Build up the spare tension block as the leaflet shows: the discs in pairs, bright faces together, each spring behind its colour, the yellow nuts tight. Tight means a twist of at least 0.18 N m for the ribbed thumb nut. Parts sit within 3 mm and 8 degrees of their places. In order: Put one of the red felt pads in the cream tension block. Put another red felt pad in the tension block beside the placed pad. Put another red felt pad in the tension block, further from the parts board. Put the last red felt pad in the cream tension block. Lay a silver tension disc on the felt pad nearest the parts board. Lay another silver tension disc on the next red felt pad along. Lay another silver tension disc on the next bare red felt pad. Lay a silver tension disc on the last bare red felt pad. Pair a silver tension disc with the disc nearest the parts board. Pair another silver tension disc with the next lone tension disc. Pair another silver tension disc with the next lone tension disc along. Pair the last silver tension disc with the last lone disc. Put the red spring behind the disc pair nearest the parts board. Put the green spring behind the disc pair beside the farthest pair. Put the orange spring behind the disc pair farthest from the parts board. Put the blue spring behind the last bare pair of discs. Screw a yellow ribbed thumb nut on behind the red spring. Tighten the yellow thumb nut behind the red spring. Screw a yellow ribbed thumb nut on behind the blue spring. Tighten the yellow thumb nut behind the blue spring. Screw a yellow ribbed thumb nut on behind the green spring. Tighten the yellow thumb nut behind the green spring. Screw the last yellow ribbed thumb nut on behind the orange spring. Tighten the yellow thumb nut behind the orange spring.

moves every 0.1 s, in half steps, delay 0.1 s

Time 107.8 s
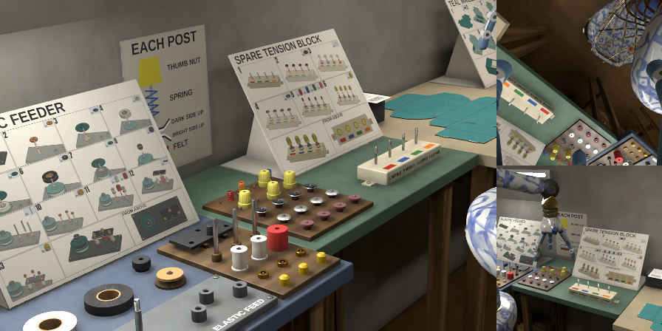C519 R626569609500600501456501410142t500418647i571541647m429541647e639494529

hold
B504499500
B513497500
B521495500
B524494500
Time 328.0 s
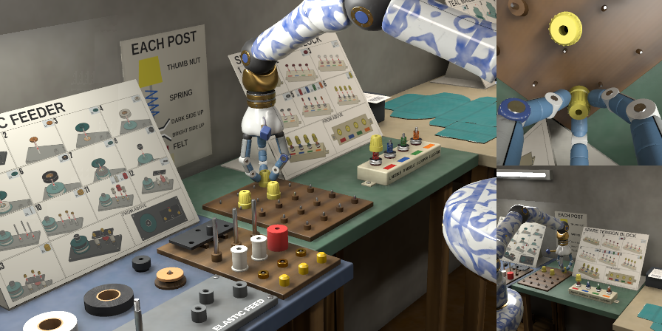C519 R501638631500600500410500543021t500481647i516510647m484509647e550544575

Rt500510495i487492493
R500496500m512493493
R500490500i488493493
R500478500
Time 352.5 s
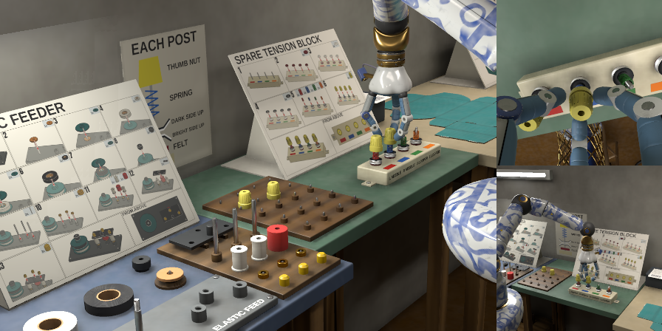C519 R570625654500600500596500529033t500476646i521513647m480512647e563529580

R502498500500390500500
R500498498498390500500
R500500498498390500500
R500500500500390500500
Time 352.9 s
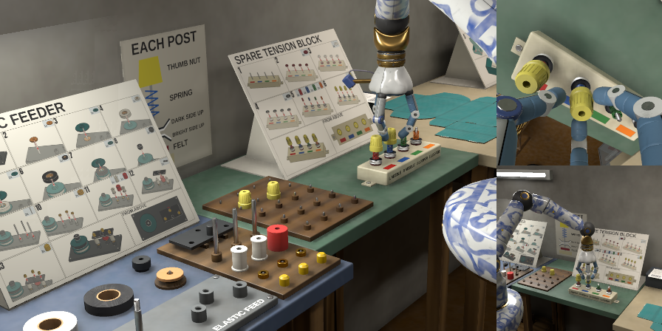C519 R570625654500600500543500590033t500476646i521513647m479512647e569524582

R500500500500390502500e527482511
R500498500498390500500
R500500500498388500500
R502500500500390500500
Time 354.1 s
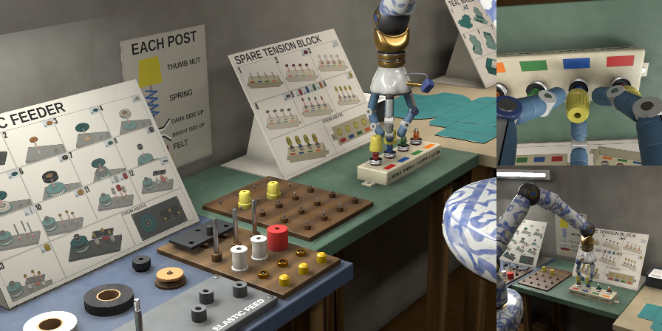C519 R570625654500600500412500452032t500476646i521512646m479512647e589516590

R500500500500398502500e521496508
R500500500500436502500i500501500
R500498500500478500500
hold
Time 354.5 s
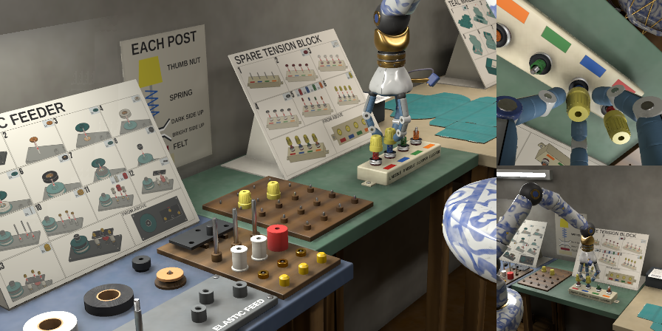C519 R570625654500600500446500416033t500476646i521512646m479512647e592515591

R500500500500500500500
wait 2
Rt500502500i498499500m503499500
Rt500504500i496498500m505498500
Rt500504500
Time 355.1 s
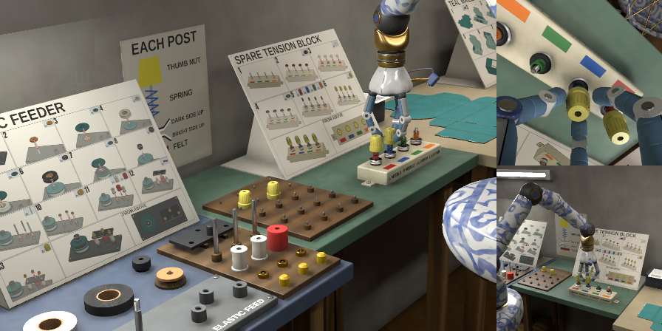C519 R570625654500600500446500416029t500477646i520512646m481511647e592516591

Rt500504500i496498500m505497500
Rt500504500i496497500m505497500
Rt500502500i496497500m505497500
Rt500499500i496497500m500499499
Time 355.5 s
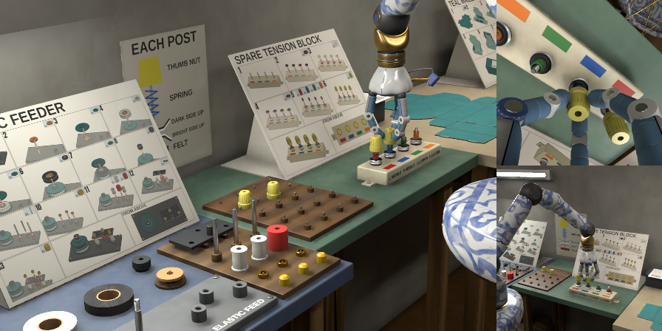C519 R570625654500600500446500416021t500480647i515509647m485509648e592516591

Rt500502499i499499499m503498498
Rt500508497i492495496m510493495
Rt500514494i487492492m517490491
R500500500500508500500i486492492
R502500498500546500500t500512495
R502498498500588500500
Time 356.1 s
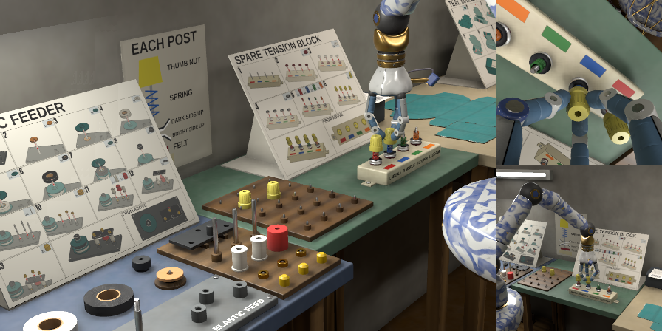C519 R570625654500600500439500420018t500482646i514508646m486509647e591516591

R502498498500606498500m516489491
R502498498500612498500t500514493i485491491m518488489
R502498498500612500500t500515492i483489489m520486487
R502498498500610500500t500516492i482489489m521486487
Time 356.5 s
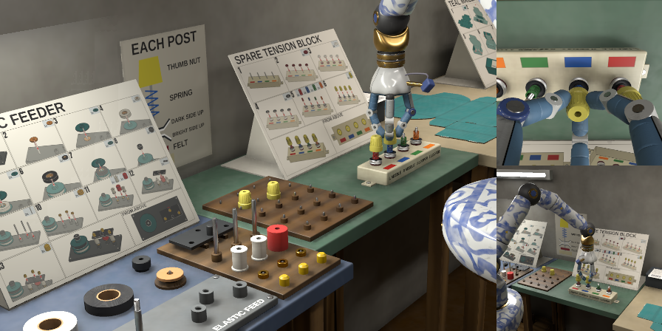C519 R570625654500600500401500487018t500482646i513509646m486509647e585517589

R502498496500612498500e464510484
R502498496500612498500i483488489
R502498496500612500500
R502498496500610500500
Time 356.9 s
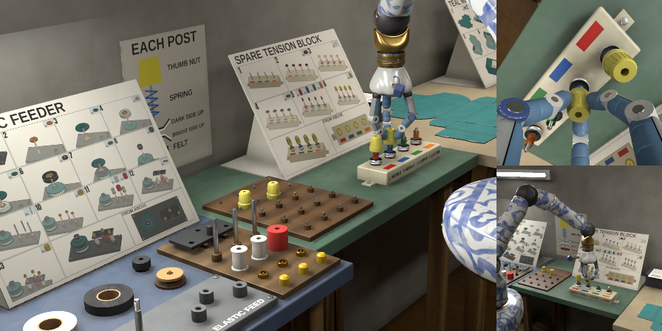C519 R570625655500600500423500564018t500483646i513509646m486510647e579519586

R500498496500612498500
R500498496500612498500t500514493i482487488m520484486e463518486
R500498496500612500500
R500498496500610500500
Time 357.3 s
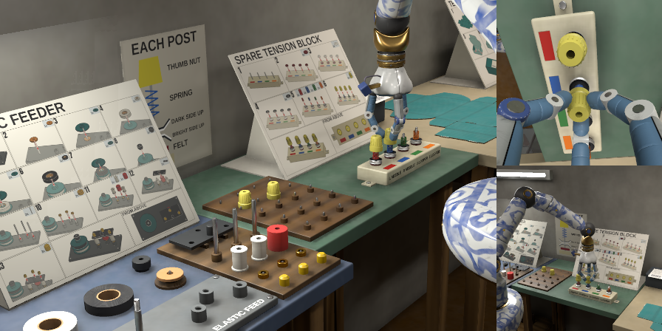C519 R570625655500600500497500600018t500483646i514509646m486510647e571523583

R500498496500610500500
R498498496500612500500e467524486
R498498496500612500500
R498498496500612500500
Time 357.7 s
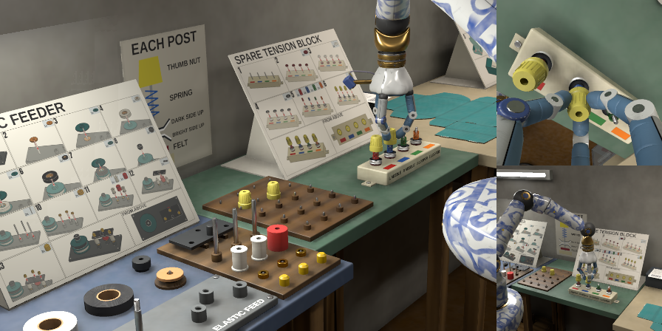C519 R571626655500600500572500569018t500483646i514509646m486510647e565528581

R498498496500612500500
R498498498500612500500m519484487e469528488
R498498498500610498500
R496498498500612498500
